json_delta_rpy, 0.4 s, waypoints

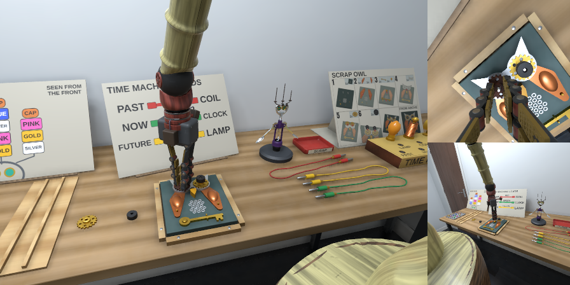R 605 -34 54, 0 0 -100, -83 -55 0, 16. Base. Camera 63 215 463, 75 -49 -45, -54 -84 1

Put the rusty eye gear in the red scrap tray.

{"arm": {"position": {"x": -1.9, "y": -7.6, "z": 43.3}, "rotation": {"roll": -0.1, "pitch": 0.0, "yaw": -2.2}, "grip": 0.09}}
